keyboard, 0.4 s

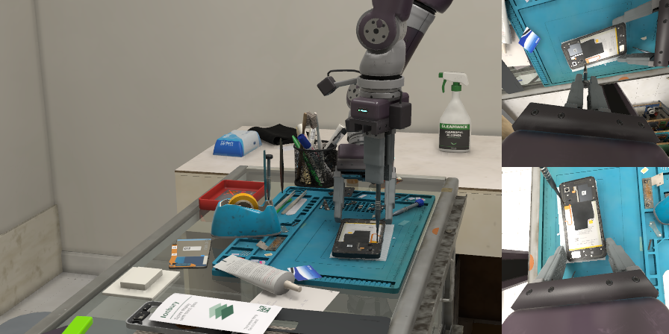R 177 460 1354, -12 80 -59, -98 0 19, 74. L 186 357 1247, -1 100 1, 64 0 77, 14. Base. Camera 486, -1 26 96, 100 3 0

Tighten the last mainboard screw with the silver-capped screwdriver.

R> x6 L> r3 x14
